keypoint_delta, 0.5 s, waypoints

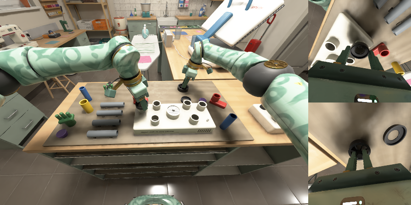R 185 380 518, -17 98 4, -23 0 -97, 18. L -55 319 304, 14 99 9, -53 0 85, 55. Base. Camera 429, 0 72 69, 100 0 0

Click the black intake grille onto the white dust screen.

R501480499496500493500500511 L500500499493500512506500490 B500500500
